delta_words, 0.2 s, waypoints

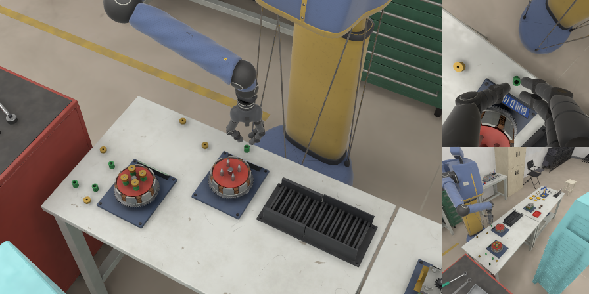R 42 1673 1352, 0 100 1, 100 0 5, 18, tips 0 -21 176, 15 20 178, -15 19 178. Base. Camera 1749, -2 79 62, 100 3 0

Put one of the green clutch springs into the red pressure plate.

R down 15 near 2 tipaway 0 open 13t500493500i500507500m500507500 B500500500
